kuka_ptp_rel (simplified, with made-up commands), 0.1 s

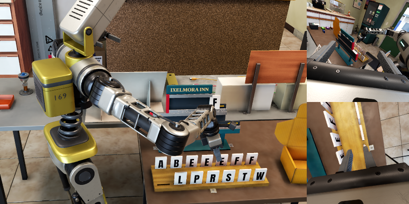R joints 66 74 -81 108 -119 70 64, 446 -391 939, 29 -15 -94, -41 -91 2, 28. L joints -2 32 53 137 -53 88 -22, 269 241 1222, 38 -92 -7, -92 -39 8, 110. Torso joints 479. Base. Camera -347 -1195 1804, 45 74 -50, 87 -50 4

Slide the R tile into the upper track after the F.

R: PTP_REL {A1 -1.40, A2 0.72, A3 -0.60, A4 -0.36, A5 -0.82, A6 -2.31, A7 0.02}
L: PTP_REL {A1 -0.01, A2 -0.01, A3 0.05, A4 0.07, A5 0.03, A6 -0.01, A7 0.04}
